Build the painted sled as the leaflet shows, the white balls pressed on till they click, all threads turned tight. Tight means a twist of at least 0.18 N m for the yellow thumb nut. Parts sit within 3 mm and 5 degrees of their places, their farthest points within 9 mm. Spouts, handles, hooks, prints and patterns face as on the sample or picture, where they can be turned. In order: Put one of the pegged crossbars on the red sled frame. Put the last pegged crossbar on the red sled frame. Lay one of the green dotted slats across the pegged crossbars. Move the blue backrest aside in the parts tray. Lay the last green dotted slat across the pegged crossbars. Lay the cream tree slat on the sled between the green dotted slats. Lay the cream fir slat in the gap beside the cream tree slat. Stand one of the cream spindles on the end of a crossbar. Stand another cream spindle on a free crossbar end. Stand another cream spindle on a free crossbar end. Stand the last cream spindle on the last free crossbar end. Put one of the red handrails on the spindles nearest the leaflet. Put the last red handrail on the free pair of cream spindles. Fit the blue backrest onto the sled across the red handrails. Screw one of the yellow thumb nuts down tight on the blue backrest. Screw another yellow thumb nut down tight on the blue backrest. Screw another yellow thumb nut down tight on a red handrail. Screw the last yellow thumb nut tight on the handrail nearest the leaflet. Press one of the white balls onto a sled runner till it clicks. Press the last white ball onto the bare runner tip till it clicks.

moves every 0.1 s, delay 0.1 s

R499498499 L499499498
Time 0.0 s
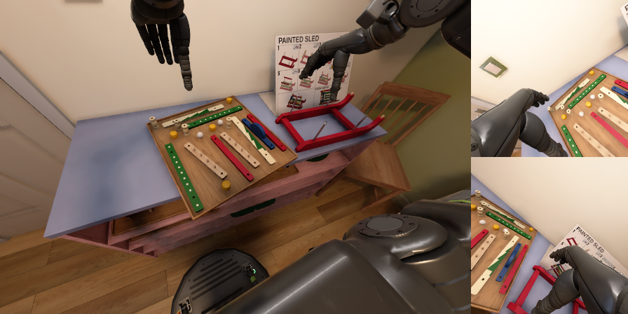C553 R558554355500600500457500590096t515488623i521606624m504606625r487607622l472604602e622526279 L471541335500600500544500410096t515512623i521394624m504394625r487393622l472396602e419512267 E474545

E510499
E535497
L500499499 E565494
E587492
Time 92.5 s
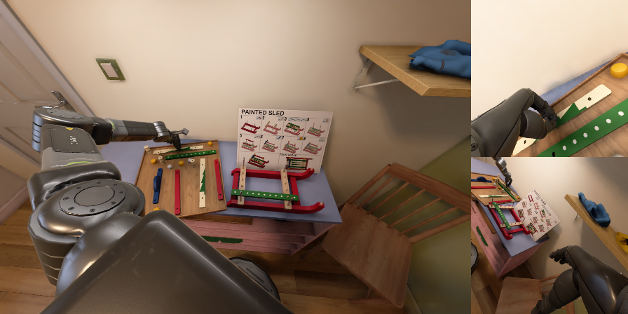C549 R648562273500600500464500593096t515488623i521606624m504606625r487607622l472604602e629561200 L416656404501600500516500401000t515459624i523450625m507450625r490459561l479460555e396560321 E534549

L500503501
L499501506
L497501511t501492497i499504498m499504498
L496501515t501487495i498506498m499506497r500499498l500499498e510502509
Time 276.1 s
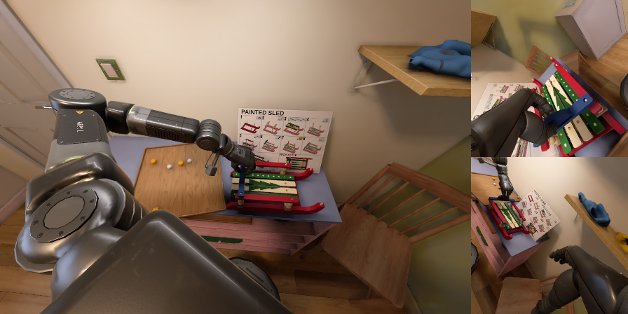C549 R648562273500600500464500593096t515488623i521606624m504606625r487607622l472604602e628561201 L504625340502598518400500508008t515466624i523442625m506443625r490457555l478458550e406554331 E534549

L497504500
hold
L498505500
L499505500
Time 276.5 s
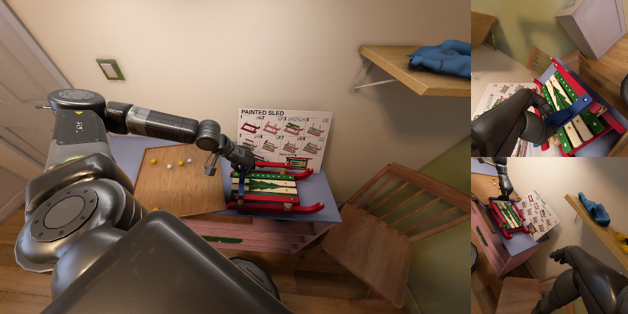C549 R648562273500600500464500593096t515488623i521606624m504606625r487607622l472604602e628561201 L504625340502598519400500509008t515466624i523443625m506443625r490457555l478458550e405554331 E534549

L499505500
hold
hold
L496502500
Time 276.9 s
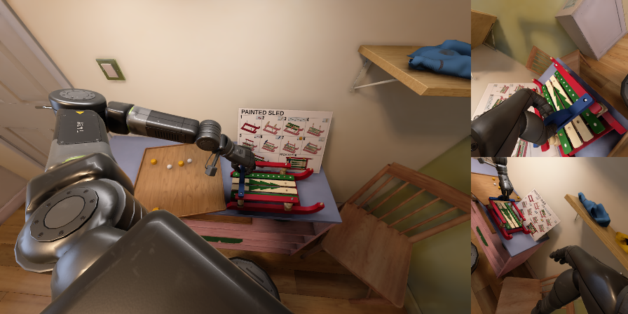C549 R648562273500600500464500593096t515488623i521606624m504606625r487607622l472604602e628561201 L505625340502598519400500509008t514466624i523443625m506443625r490457555l478458550e406554331 E534549

L495500499
hold
L499502500
L499502500t501488497
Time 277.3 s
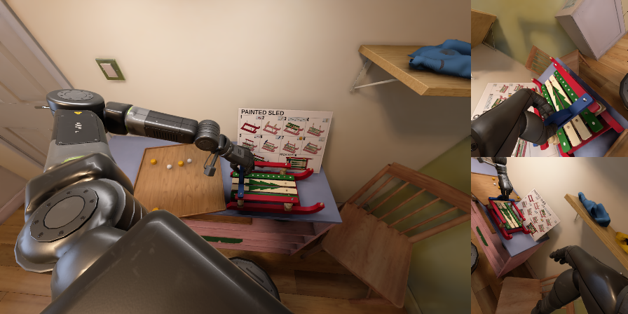C549 R648562273500600500464500593096t515488623i521606624m504606625r487607622l472604602e628561200 L503625340502598518400500509009t515466624i523442625m506443625r490457555l478458550e405554330 E534549

L500502499
hold
L501500500
L501500500
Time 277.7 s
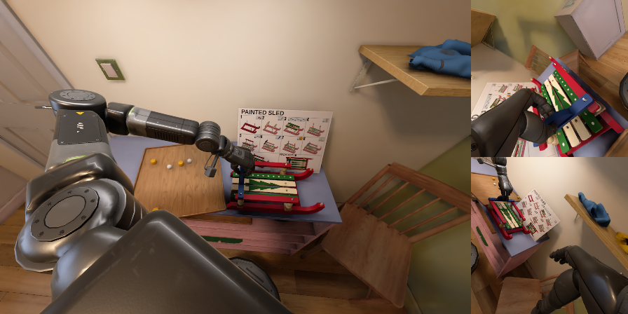C549 R648562273500600500464500593096t515488623i521606624m504606625r487607622l472604602e628561201 L504626340501598518400500509009t515466624i523442625m506442625r490457555l478458550e405554331 E534549

hold
hold
L499500500
L498501500
hold
